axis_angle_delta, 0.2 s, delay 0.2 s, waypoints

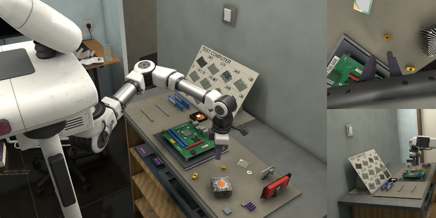R 683 -154 70, -1 1 -100, -57 -82 -1, 26. Base. Camera 84 -765 827, 42 72 -55, 86 -50 0

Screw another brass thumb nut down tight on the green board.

position: 1.3 -3.3 -2.2; rotation: -0.01 -0.05 1.00 14.9
base: 0.0 0.0 0.0
